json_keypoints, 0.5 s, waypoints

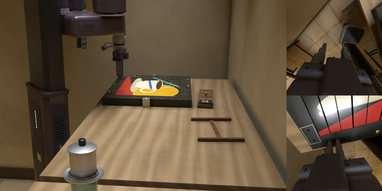R 295 144 61, 0 0 -100, -70 -71 0, 13. L 195 382 186, 0 0 -100, 0 -100 0, 50. Base. Camera -650 -1472 456, 54 80 -26, 83 -56 0
{"right": {"points": [295.0, 144.7, 180.8, 306.7, 156.4, 60.8, 283.2, 132.6, 60.8]}, "left": {"points": [195.0, 382.6, 306.2, 195.2, 347.6, 186.3, 195.1, 417.2, 186.2]}, "base": [0.0, 0.0, 0.000]}

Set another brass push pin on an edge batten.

{"right": {"points": [294.9, 144.4, 172.6, 301.9, 151.4, 52.6, 287.8, 137.2, 52.6]}, "left": {"points": [195.1, 382.5, 306.1, 195.1, 347.7, 186.2, 195.0, 417.2, 186.1]}, "base": [0.2, 0.0, 0.000]}
